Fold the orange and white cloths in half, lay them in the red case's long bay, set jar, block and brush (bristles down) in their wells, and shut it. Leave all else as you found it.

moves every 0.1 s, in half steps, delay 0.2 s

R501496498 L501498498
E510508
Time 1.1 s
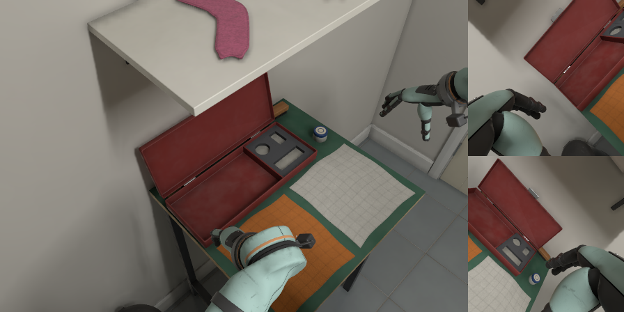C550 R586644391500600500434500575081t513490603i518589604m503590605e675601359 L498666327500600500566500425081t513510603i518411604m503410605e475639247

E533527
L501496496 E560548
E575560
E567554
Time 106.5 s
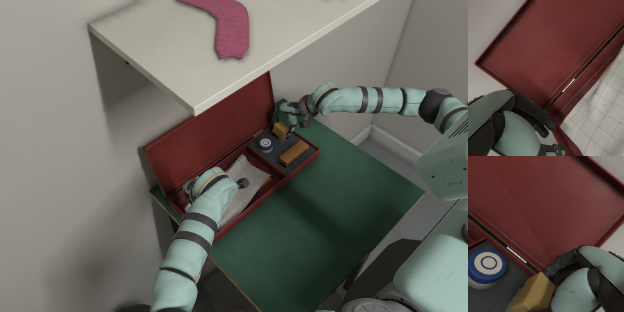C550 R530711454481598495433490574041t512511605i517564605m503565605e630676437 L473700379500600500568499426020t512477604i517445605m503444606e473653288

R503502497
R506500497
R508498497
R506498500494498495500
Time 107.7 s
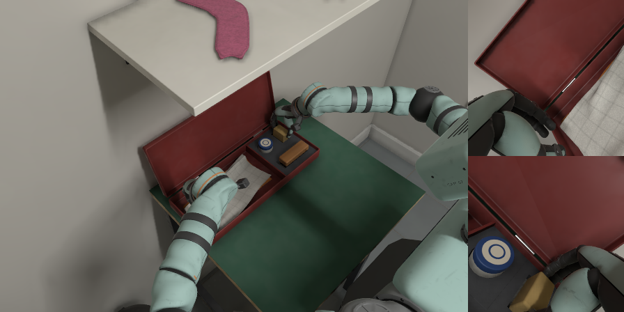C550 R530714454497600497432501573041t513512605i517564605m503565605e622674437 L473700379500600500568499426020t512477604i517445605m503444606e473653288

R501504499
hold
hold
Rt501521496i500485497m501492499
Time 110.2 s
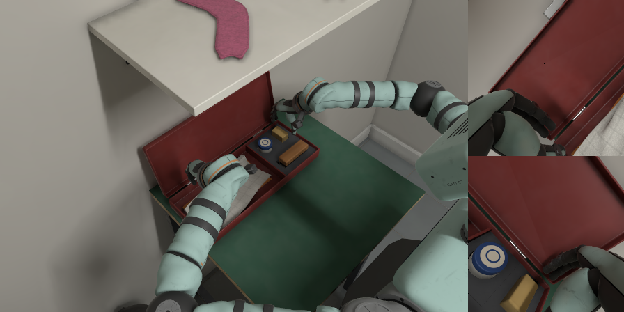C550 R532706452501600503431498572068t512499605i517580605m503580605e622670438 L475690390489599512567516427020t512477604i517445605m503444606e474652294

R588470453520490499500 L518438570524500522500e514496559
R596470466514490505500 L515444567525500523500e515498554
R600474482509488511500 L509452565525500523500
R596478501501488517500 L503462562518500516500
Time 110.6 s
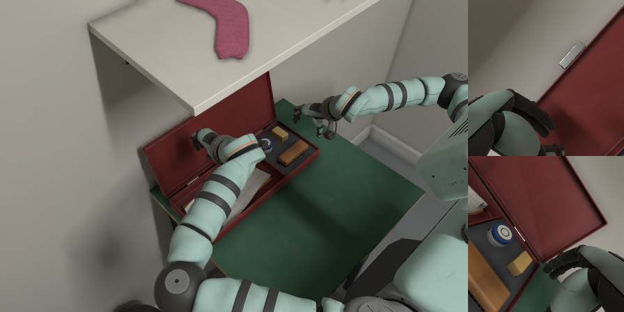C550 R550699443500598518426488567070t512498604i517580605m503581605e637666440 L477677407473592528562539432020t512477604i517445605m503444606e476652307

R588482513494488522500 L494472560510502509500
R567486515494490519500 L484486559
R544490511496494513500 L479496556
R521494503 L478502545
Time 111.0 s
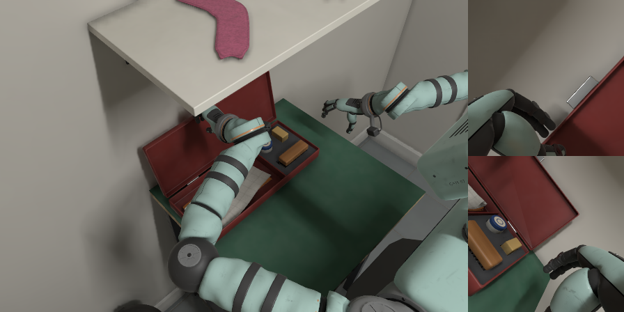C550 R570695444484597517423477560070t512498604i517580605m503581605e666657435 L477670421464585538557552437020t512477604i517445605m503444606e480652317

R506496500499498501500 L482504529
L489500512
hold
L501496496
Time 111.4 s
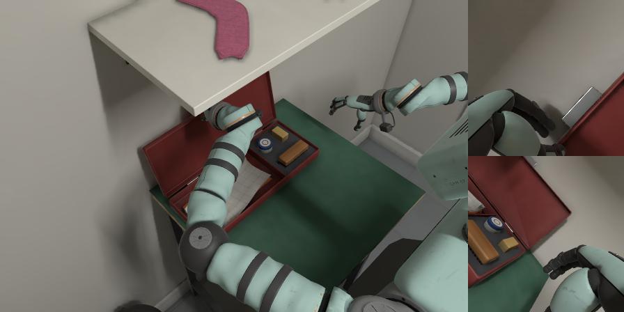C550 R573695445480597515423474558070t512498604i517580605m503581605e675651430 L473671431464585538557552437020t512477604i517445605m503444606e484652325

hold
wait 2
L498498496
R498496496
hold
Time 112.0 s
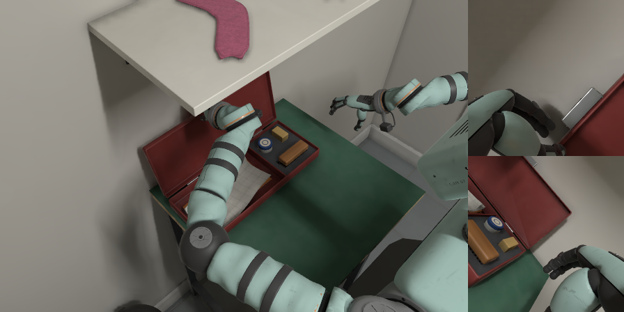C550 R573695445480597515423475558070t512498604i517580605m503581605e675651430 L473671431464585539557553437020t512477604i517445605m503444606e484652326

R500498497
hold
hold
R482502502500502500500
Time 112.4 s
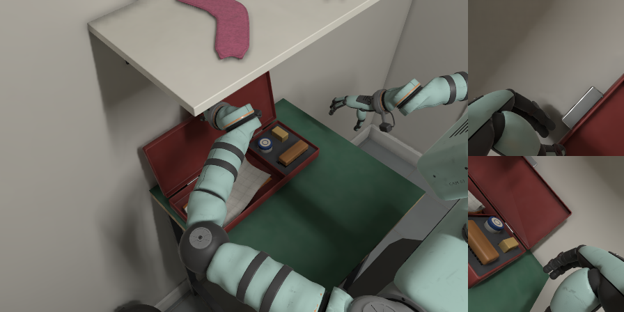C550 R573695445480597515423475558070t512498604i517580605m503581605e675651431 L472671431464585539557553437020t512477604i517445605m503444606e484653326

R461510505500506500500
R438520509501508501500
R421526512501508501500
R413528516501508499500 L498498496
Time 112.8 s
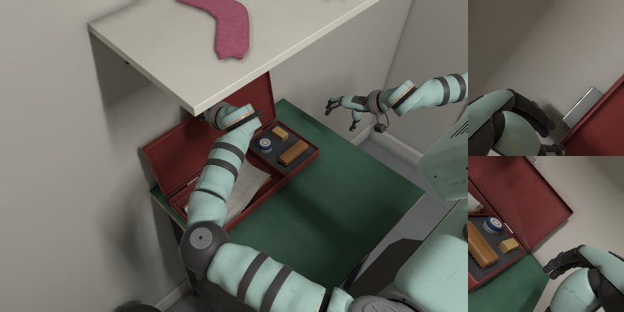C550 R570696446480597515424475559070t512498604i517580605m503581605e670656433 L473670430464585539557553437020t512477604i517445605m503444606e484653326

R413528516501510499500
R427526509501510501500
R444524506501506501500
R463526505501504501500
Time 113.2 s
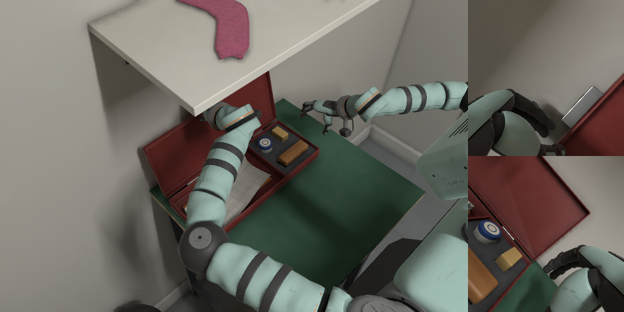C550 R553702450482597517427475564070t512498604i517580605m503581605e650671438 L472671431464585539557553437020t512477604i517445605m503444606e484653325

R482530502e479518497
R491522498 Le502494504
R494512495
R494504492
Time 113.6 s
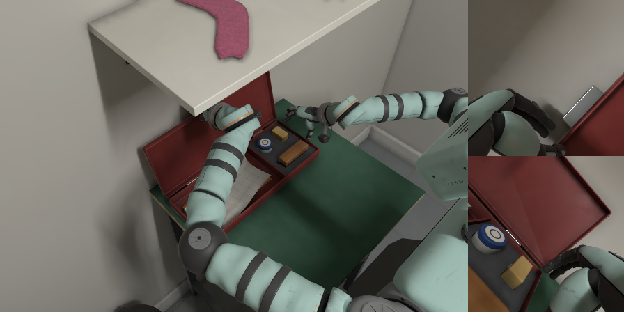C550 R542709452482597518430475567070t512498604i517580605m503581605e641676437 L472671430464585539557553437020t512477604i517445605m503444606e484653325

R492500490
L498506496
R500496497 L498516496500498500500
R507486498 L500518494
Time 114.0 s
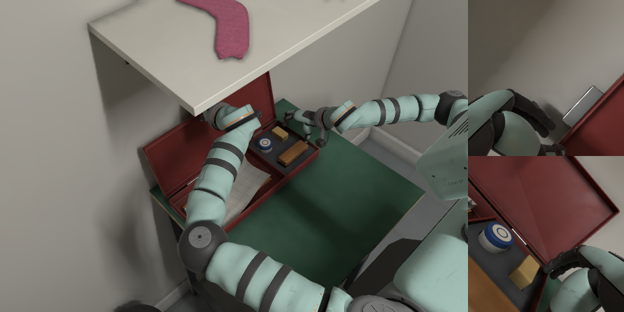C550 R540712451482597518430474567070t512498604i517580605m503581605e639678437 L472671430464585539557553437020t512477604i517445605m503444606e484652325

R514476499 L503516494
R521462498 L505510494
R529454494 L507506493
R549454491500496500500 L509502490497500497500i501501500m500502499
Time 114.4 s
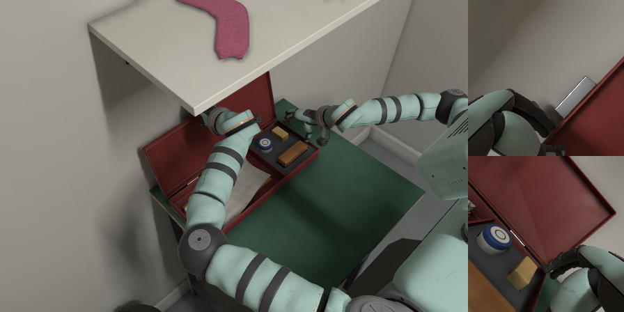C550 R541711451482597518430474567070t512498604i517580605m503581605e640677437 L472674430464585538558553438020t512477604i517445605m503444606e484654325

R567460488500492500500 L513498485494500495500m500504499
R579466485500490500500 L522494476493500493500m500506498
R584470485500490500500 L530492467491500492500i500504499m500507498
R579476485499490499500 L532494464490500491500i500505499m500508498
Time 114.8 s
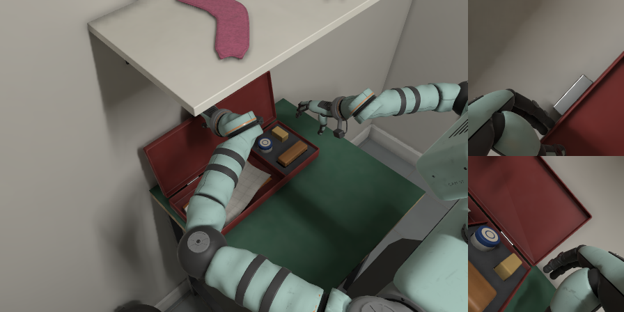C550 R552701449481597518429474565070t512498604i517580605m503581605e651669438 L474675428465586537558551437024t512477605i518442606m503439606e483654324

R569480487499492499500 L532498464488500489500m500509498e494488489
R550484489499494499500 L525502469488500489500i500504499m501509498e495486490
R532488494 L517502478490500491500
R515494498 L505494491491500492500m501507498
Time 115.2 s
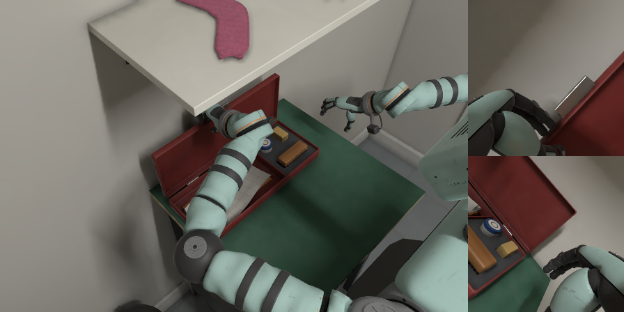C550 R569696446480597516424474560070t512498604i517580605m503581605e670657433 L481672421469590532561544434022t512477605i518444605m503442606e482651321

R504498498500498500500 L497486500i499501500
R499498499 L497486500498500496500i499499500m499500500
Li500498501m499496502
Lm500495502
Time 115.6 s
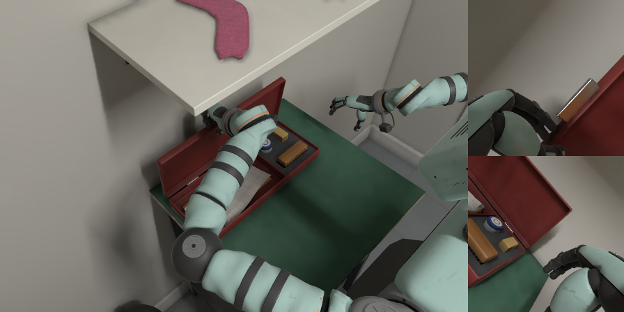C550 R573695445480597516423474558070t512498604i517580605m503581605e675652431 L483671419474593527563537432016t512477605i518447605m504450604e482649321

Lm500496501
L499496499
L498494509499500499500
L499492518496500496500
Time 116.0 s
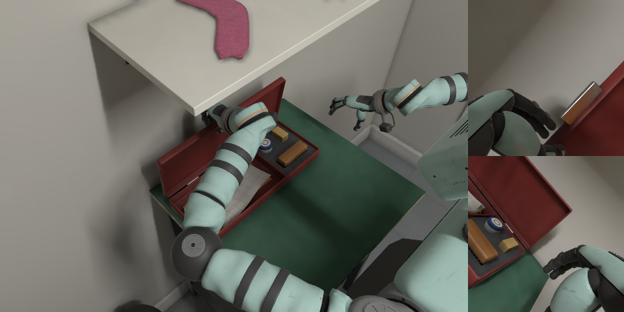C550 R573695445479597516423474558070t512498604i517580605m503581605e675652430 L483670418475593527563536432019t512477605i518445606m504445605e482648321

L511492524
L525494523
L538496515
L544498508501500501500
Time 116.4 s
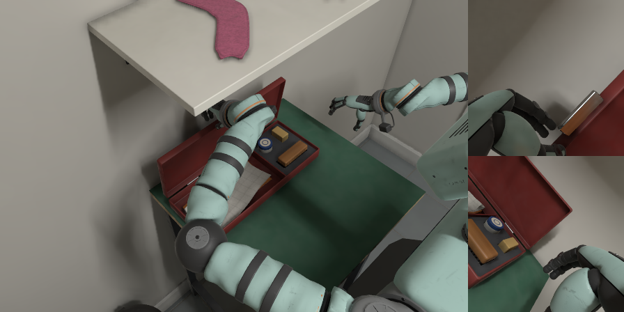C550 R573695445479597516423474558070t512498604i517580605m503581605e675652431 L483670422477594525564534431020t512477605i518445606m503444605e484648325

L544502496503500503500
L543506482506500505500
L548516462512500511500
L555526445516500515500e488524481
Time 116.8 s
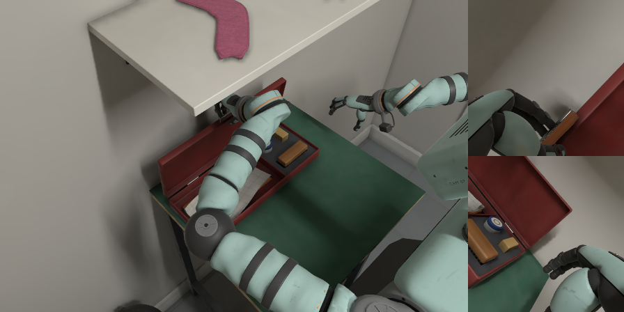C550 R573695445479597516423474558070t512498604i517580605m503581605e675652431 L492670425476594525564535431020t512477605i518445606m503444605e487648329

L556538438519500517500e489534482
L554548438521500519500e495548487
L552558442519500520500e501564493
L548564447519500520500e508574497
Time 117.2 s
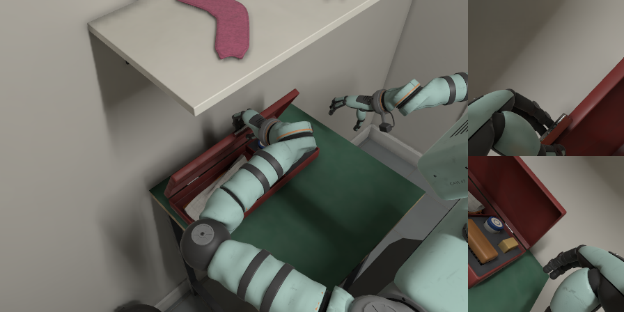C550 R573695445479597516423474558070t512498604i517580605m503581605e675652431 L503676415466587536559550436020t512477605i518445606m503444605e484653326

L542572454521500519500e513578495
L533574460519500517500e517576494
L527572468516500515500e517566494
L520568475512500511500e517556494
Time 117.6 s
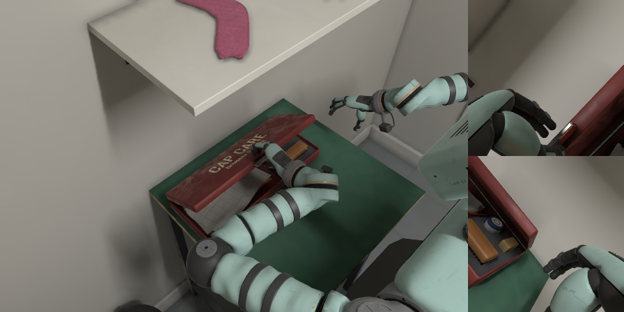C550 R573695445479597515423474558070t512498604i517580605m503581605e675652431 L513687405455576548551565444020t512477605i518445606m503444605e486669324

L513560482507500507500e517550491
L508548488e514542488
L507536490
L508524488t501499500
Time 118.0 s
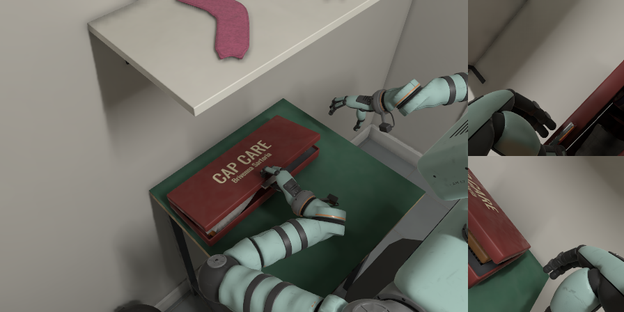C550 R573695445479597516423474558070t512498604i517580605m503581605e675652431 L518705399448565556544576453020t512477605i518445606m503444605e490682323

L515516484
L517514478
L512516484e509528487
R500496497 L505522491e509524487
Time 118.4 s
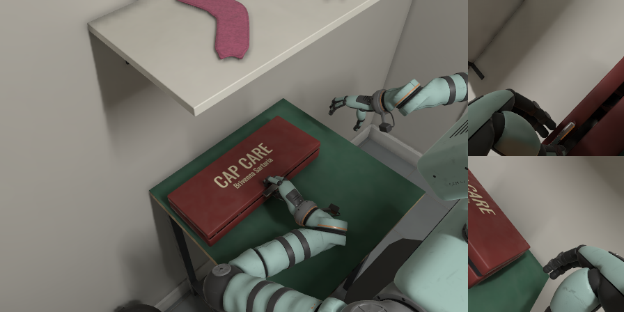C550 R573695445479597516423474558070t512498604i517580605m503581605e675652431 L520711397448565556544576453020t513477605i518444606m503444605e492688321

L501518496
L500516497t499500500
L499518499i500503499m500504500
L497518500i499505499m500506499
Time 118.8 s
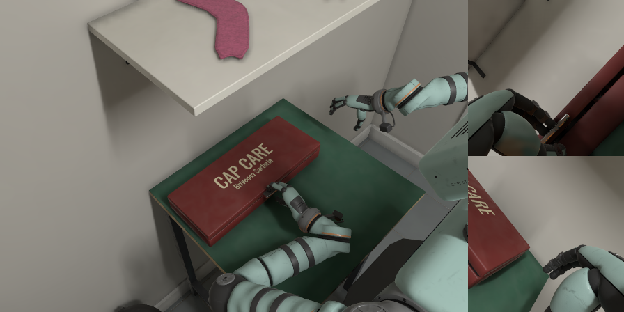C550 R573695445479597516423474558070t512498604i517580605m503581605e674652431 L522715395448564556543577453023t513477605i518442606m503441606e494693318

Li499505498m500507499
Li499506499m500508499
Li500507498m501509498
Lm501510498
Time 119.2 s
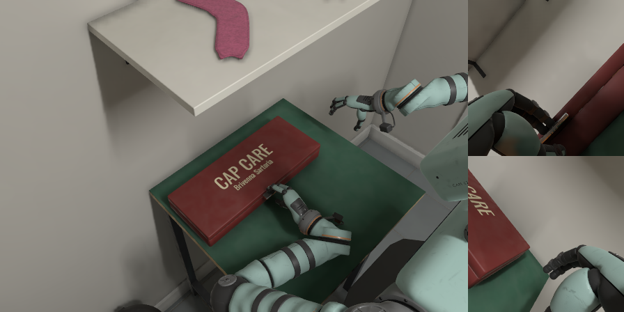C550 R573695445479597516423474558070t512498604i517580605m503581605e674652431 L522716395447563557543577454024t512477605i517441606m503439606e494694318

L497508497i500508498m501511498
L501494493i500508498m500512497
L505480486t500504500i500505499m500509498
L500464479496500496500t500510500i500496500m500501498
L489450474491500492500t500515500i500485501m500487500e478480485
L466444469485500487500t500518500i500479501m500482501e462460474
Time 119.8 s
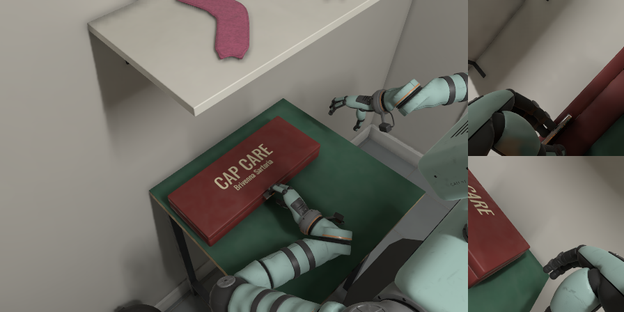C550 R573695446479597515423474558070t512498604i517580605m503581605e674652431 L523715394448564556544576453018t512477605i518447604m503447605e494695317

L447442466481500483500t500517500i500479501m500477501e453448460
L439442463478498480500i500486500e450436451
L439442463476498478500e451428450
L445444466478500480500
